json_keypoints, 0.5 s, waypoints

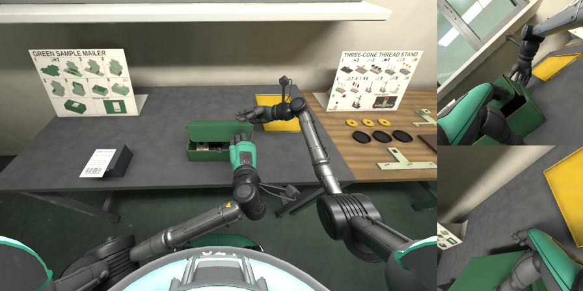R 587 -89 888, -15 94 -30, 84 -3 -53, 96, tips 17 -11 123, 21 106 124, 4 106 125, -12 107 121, -28 105 102. L 405 -87 884, 53 0 -85, -85 6 -53, 96, tips 15 12 123, 21 -104 125, 4 -101 126, -13 -106 122, -28 -105 102. Base. Head 0 47. Camera 123 0 1307, 60 0 -80, 0 -100 0
{"right": {"points": [605.4, -202.1, 923.4, 537.9, -87.3, 918.9, 635.9, -90.7, 856.9], "thumb": [16.6, -11.3, 123.1], "index": [21.4, 106.1, 123.9], "middle": [3.7, 106.1, 125.2], "ring": [-12.3, 106.9, 121.5], "little": [-28.4, 104.9, 101.9]}, "left": {"points": [340.8, -86.8, 985.3, 355.6, -83.2, 852.9, 453.7, -90.2, 914.5], "thumb": [15.2, 12.4, 122.9], "index": [20.8, -104.2, 124.7], "middle": [3.9, -101.2, 126.2], "ring": [-12.7, -105.7, 121.8], "little": [-28.3, -104.7, 101.9]}, "base": [0.0, 0.0, 0.000], "head": [0.000, 0.819]}

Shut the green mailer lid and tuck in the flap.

{"right": {"points": [594.9, -206.0, 916.6, 522.7, -94.7, 903.1, 629.8, -91.2, 858.5], "thumb": [10.3, -13.2, 122.1], "index": [21.4, 106.3, 123.8], "middle": [3.7, 106.2, 125.2], "ring": [-12.2, 106.9, 121.2], "little": [-28.3, 104.8, 102.7]}, "left": {"points": [345.7, -87.3, 963.6, 341.9, -83.7, 830.4, 447.6, -90.5, 877.7], "thumb": [15.4, 12.7, 123.3], "index": [20.9, -105.3, 124.5], "middle": [3.9, -107.2, 125.5], "ring": [-12.7, -108.0, 121.2], "little": [-27.9, -104.7, 102.3]}, "head": [0.000, 0.818]}
